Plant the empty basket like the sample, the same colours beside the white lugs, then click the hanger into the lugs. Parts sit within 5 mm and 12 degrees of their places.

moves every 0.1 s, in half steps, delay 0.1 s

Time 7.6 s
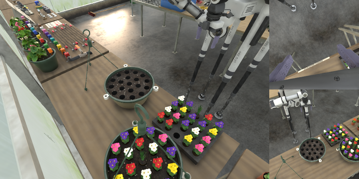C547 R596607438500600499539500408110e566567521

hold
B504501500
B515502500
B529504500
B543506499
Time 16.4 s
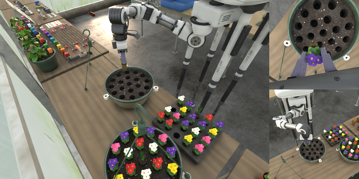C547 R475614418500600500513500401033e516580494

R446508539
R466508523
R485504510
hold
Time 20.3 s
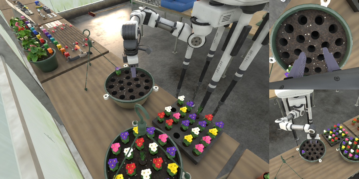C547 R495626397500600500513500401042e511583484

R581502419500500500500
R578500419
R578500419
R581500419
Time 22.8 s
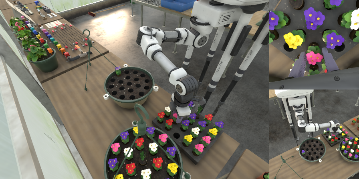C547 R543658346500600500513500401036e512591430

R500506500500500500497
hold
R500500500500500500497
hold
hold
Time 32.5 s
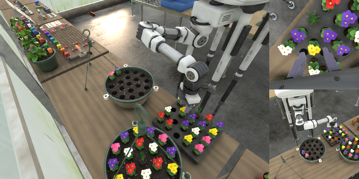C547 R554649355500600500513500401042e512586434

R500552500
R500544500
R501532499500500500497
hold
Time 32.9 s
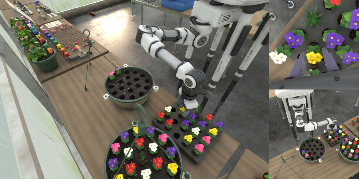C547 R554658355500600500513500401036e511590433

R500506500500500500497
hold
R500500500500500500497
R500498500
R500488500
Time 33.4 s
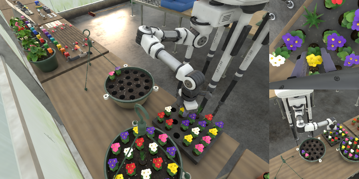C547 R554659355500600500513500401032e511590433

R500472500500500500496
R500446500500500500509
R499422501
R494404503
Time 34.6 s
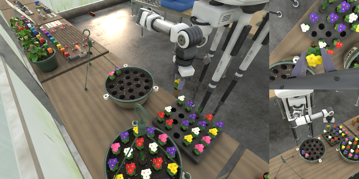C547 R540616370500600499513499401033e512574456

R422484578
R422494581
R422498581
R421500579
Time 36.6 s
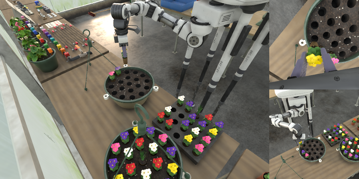C547 R480615432500600500513500401033e522581507

hold
R500512500
R501528499
R501554499
R500572497
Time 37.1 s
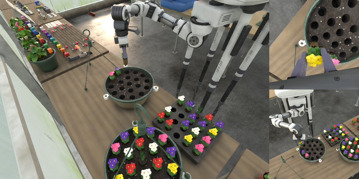C547 R480619432500600500513500401033e522584508

R501572499
R501558499
R500544500
R501538499
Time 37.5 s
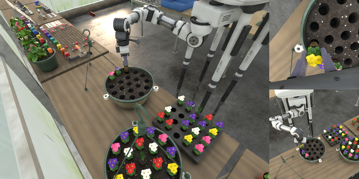C547 R480632431500600500513500401033e521590510

R500534500
R500532500
R500526500
R500518500500500500510
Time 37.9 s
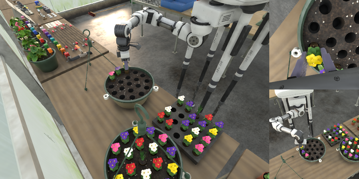C547 R480639432500600500513500401033e520593511

R500508500499500501506
hold
R500500500500500500500
hold
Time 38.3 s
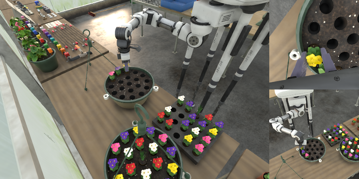C547 R480641432500600500513500401039e521594511

hold
hold
hold
R500488500
R501472499
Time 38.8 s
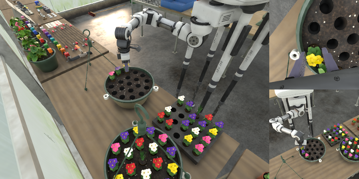C547 R480641432500600500513500401039e521593511

R507448496
R517434488500500500503
R543442467
R570462445
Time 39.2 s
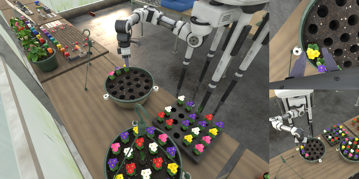C547 R484629428500600500513500401039e521588509

R585480432
R589488430
R589494430
R589496430
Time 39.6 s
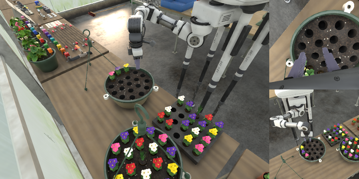C547 R502626414500600500513500401042e518583501

R589498430e485472444
R588500432e486470439
R589500430
R589500430
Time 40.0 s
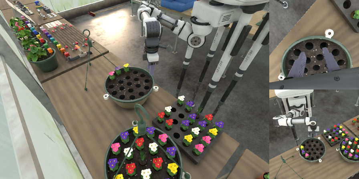C547 R520626399500600500513500401042e515577489

R586500430500500500500e474506411
R586502430e476510407
R588504429
R588508432e491502400
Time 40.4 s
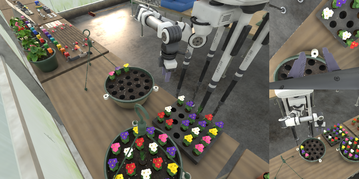C547 R538626385500600500513500401042e511576470

R588514432e489520393
R585524432e498518393
R581540436
R575554442
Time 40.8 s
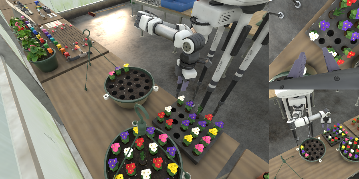C547 R555631371500600500513500401042e511578449

R557566455
R538572470
R520560485
R508540494
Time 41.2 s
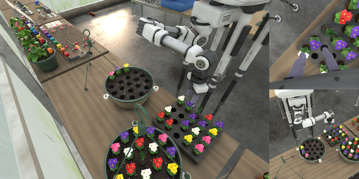C547 R564645364500600500513500401042e512583437

R501520499
hold
R500500500
hold
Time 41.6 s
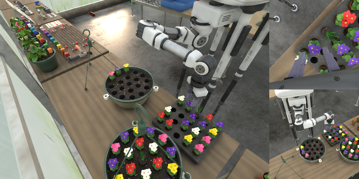C547 R564647363500600500513500401042e512584436

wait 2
R500512500
R503526500500500500497
R503542500
R501550501
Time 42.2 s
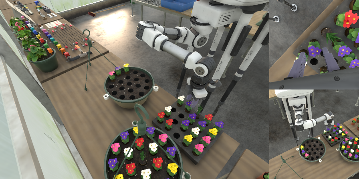C547 R565652363500600500513500401042e511586436

R500544500
R500532500
R500516500500500500497
hold
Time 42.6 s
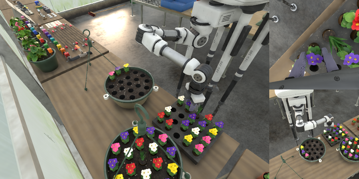C547 R564659364500600500513500401036e511589435

R500500500500500500497
hold
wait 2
R500486500
R500470500
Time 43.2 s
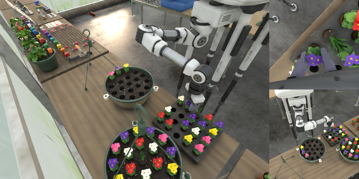C547 R565659364500600500513500401033e511589435

R499442499
R497418500
R493396502
R487390504
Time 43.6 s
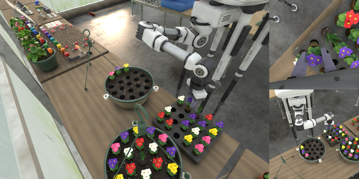C547 R564645363500600500513500401033e512582437

R472392509
R454400514
R433414521
R416430527
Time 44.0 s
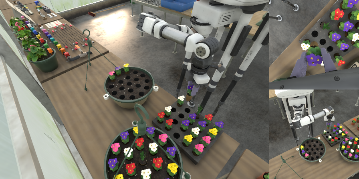C547 R558624366500600500513500401033e513575445

R403450532
R396466533
R392480535
R390488536
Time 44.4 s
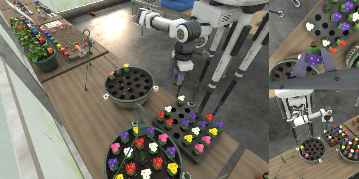C547 R538614373500600500513500401033e511576458

R389496537
R390500536
R390500536
R390500536
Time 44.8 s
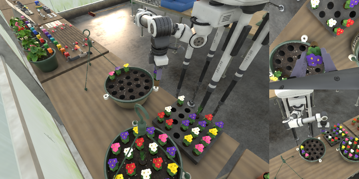C547 R515613380500600500513500401033e509581468

R388500536
R389502535500500500500e505492527
R390502536e510478524
R390500536e507486515
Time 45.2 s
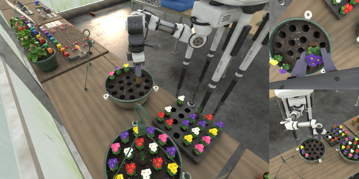C547 R492613388501600500513500401033e510580473

R390502536
R390504533
R397506532
R409506529
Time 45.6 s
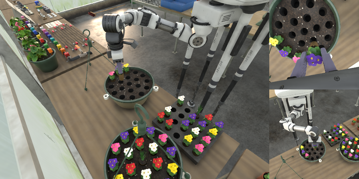C547 R470614396501600500513500401033e509581472

R433508521
R459508511
R482504502
R494502500
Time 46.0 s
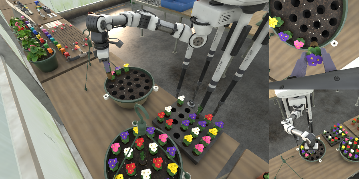C547 R458615400500600500513500401033e509583470

hold
hold
R500512500
R500528500
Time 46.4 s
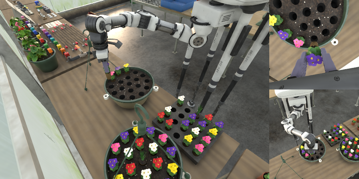C547 R458615400500600500513500401033e509583470

R500554500
R500570500
R500570500
R500556500
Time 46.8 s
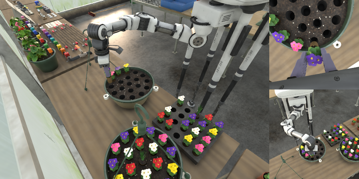C547 R457627400500600500513500401033e507589473

R500544500
R500538500
R500536500
R501532499
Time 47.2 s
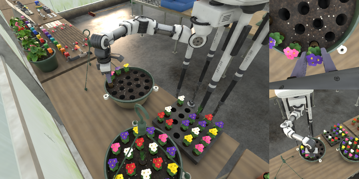C547 R457636400500600500513500401033e506593474

R501526499
R500516500499500499506
R500508500
hold
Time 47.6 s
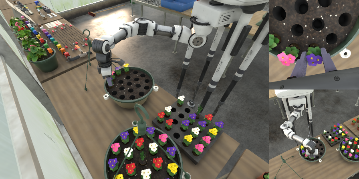C547 R457641400500600500513500401033e506595475

R500500500
hold
hold
R500488500
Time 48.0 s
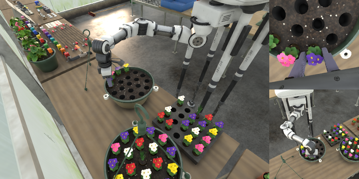C547 R457641400500600500513500401039e506595475

R501472499
R511446494
R524432487501500501503
R555442472
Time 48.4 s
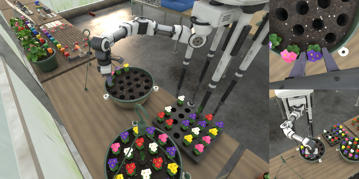C547 R459633400500600500513500401039e507590474

R584464456
R599482446
R601488444
R602494446
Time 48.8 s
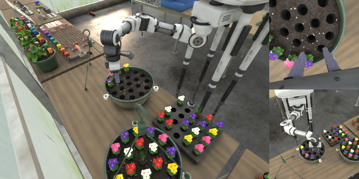C547 R475626390500600500513500401042e508586471

R604498444
R604500444
R602500446
R602502446
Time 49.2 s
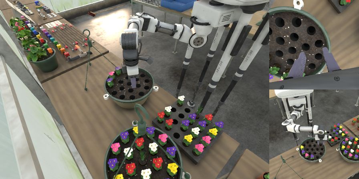C547 R496626379500600500513500401042e508584465

R602506443
R601514444
R599522446
R595538450
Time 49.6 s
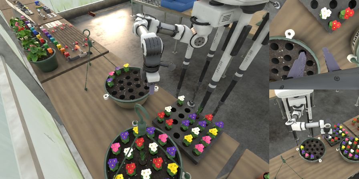C547 R517628367500600500513500401042e508583454

R587552453
R569568463
R548574474
R524564487
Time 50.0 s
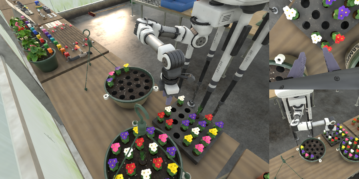C547 R533639358500600500513500401042e509587444

R511542494
R503520500
hold
hold
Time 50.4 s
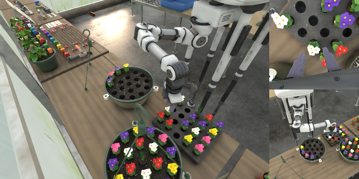C547 R535647357500600500513500401042e508590443

hold
R497512500
R497526503500500500497
R497544503
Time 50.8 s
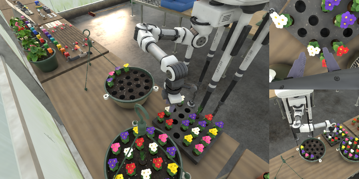C547 R535649357500600500513500401042e508591443

R499550501
R500546500
R503532500
R500516500500500500497
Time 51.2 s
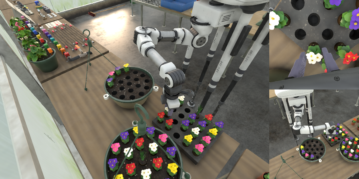C547 R535658357500600500513500401039e507595443

hold
R500500500500500500497
hold
R500500500500500500497
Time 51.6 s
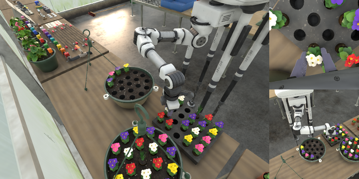C547 R535659357500600500513500401033e507596443

hold
hold
R500488500500500500496
R500472500500500500509
R500446500
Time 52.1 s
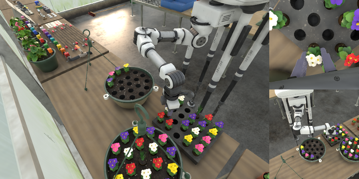C547 R535657357500600500513500401032e507595443

R499424501
R496404501
R492394506
R482394513
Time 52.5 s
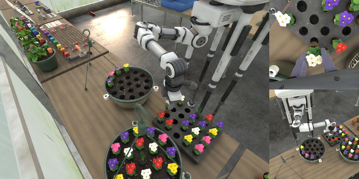C547 R534638358500600500513500401033e509586444

R469400523
R453412538
R439426549
R428444558
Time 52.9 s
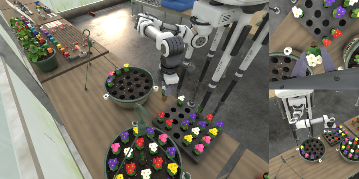C547 R525620365500600500513500401033e510579452

R421458562
R416472567
R414484570
R414494570
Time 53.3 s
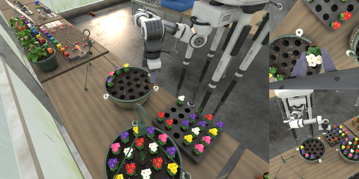C547 R509613379501600500513500401033e510579465

R414498570
R414500570
R414500570
R415502568e508504549
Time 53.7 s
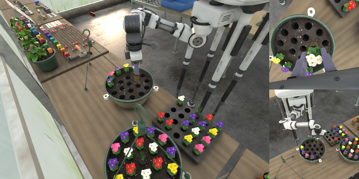C547 R491613393501600500513500401033e510582477

R415504568e516484546
R422506564e516482541
R432506556
R450508541
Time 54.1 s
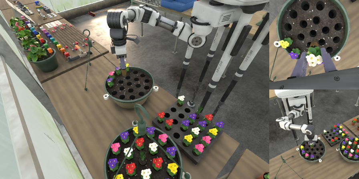C547 R476614406500600500513500401033e512580485

R468508525
R485504510
hold
hold
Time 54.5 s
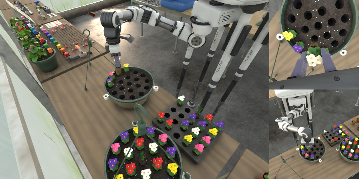C547 R471615410500600500513500401033e512581486

R501500499
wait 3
R503500500
hold
hold
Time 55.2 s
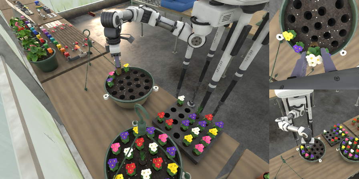C547 R472615410500600500513500401033e512581486

hold
R500512500
R500528500
R500554500
R500570497
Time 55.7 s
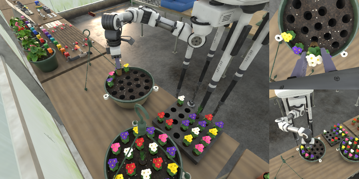C547 R472620410500600501513501401033e512584487

R501570499
R501556499497500500500
R500544500
R500536500
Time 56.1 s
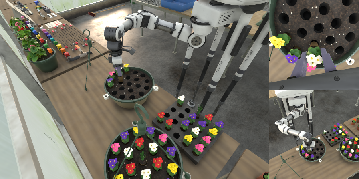C547 R472633409500600499513499401033e511590489

R500534500
R500534500
R500526500
R500518500500500500510
